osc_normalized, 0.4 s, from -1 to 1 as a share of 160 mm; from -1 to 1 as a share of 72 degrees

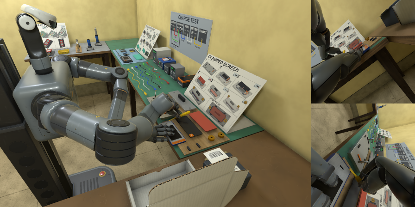R 601 -120 843, 64 -9 -76, 13 99 0, 3, tips 16 34 123, 24 56 125, 6 53 124, -14 43 57. L 447 -206 763, 36 0 -93, -93 -1 -36, 29, tips 57 -103 74, 33 -143 95, 6 -153 100, -22 -144 96. Base. Camera 228 -766 1398, 30 78 -55, 93 -36 0

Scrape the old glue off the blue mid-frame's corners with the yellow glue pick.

[0.051, -0.034, -0.003, 0.000, 0.000, 0.000, 1.00, 0.000, 0.000, 0.000, 0.000, 0.000, 0.000, 0.000, 0.000, 0.000, 0.000, 0.000, 0.000, 0.000, 0.000, 0.000, 0.000, 0.000, 0.000, 0.72, 0.000, 0.000, 0.000, 0.003, -0.001, 0.006, 0.000, 0.000, 0.000, 0.000, 0.003, 0.006, 0.000, 0.000, 0.000]
